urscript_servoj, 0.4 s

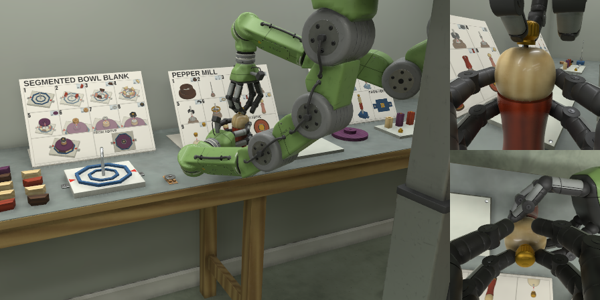R joints -28 35 57 15 51 -136 -12, 584 65 194, 0 0 -100, -1 100 0, 16, tips 18 -18 144, 18 14 144, -18 17 146, -18 -17 146. L joints 13 8 28 40 131 -100 15, 601 66 128, 37 -92 14, -93 -38 0, 49, tips 18 32 146, 18 -33 146, -18 -29 146, -18 29 146. Torso joints 712. Base. Camera -634 949 603, 78 -52 -34, -55 -83 2
servoj([-0.4810, 0.6152, 0.9963, 0.2552, 0.8922, -2.3774, -0.2091]) # right
rq_move(223) # right
set_thumb([0.018, -0.018, 0.144]) # right
set_index([0.018, 0.014, 0.144]) # right
set_middle([-0.018, 0.017, 0.146]) # right
set_ring([-0.018, -0.017, 0.146]) # right
servoj([0.2264, 0.1333, 0.4892, 0.6986, 2.2905, -1.7477, 0.2647]) # left
rq_move(156) # left
set_thumb([0.018, 0.032, 0.146]) # left
set_index([0.018, -0.033, 0.146]) # left
set_middle([-0.018, -0.029, 0.146]) # left
set_ring([-0.018, 0.029, 0.146]) # left
set_torso([0.712])
set_base([0.000, 0.000, 0.0000])

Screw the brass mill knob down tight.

servoj([-0.4963, 0.7048, 0.8986, 0.2449, 0.8679, -2.3421, 0.7196]) # right
rq_move(255) # right
set_thumb([0.018, 0.012, 0.128]) # right
set_index([0.018, -0.024, 0.120]) # right
set_middle([-0.018, -0.028, 0.115]) # right
set_ring([-0.018, 0.027, 0.115]) # right
servoj([0.2273, 0.1249, 0.5017, 0.6969, 2.2860, -1.7465, 0.2673]) # left
rq_move(186) # left
set_thumb([0.018, 0.004, 0.137]) # left
set_index([0.019, 0.008, 0.128]) # left
set_middle([-0.017, 0.007, 0.132]) # left
set_ring([-0.017, -0.006, 0.132]) # left
set_torso([0.709])
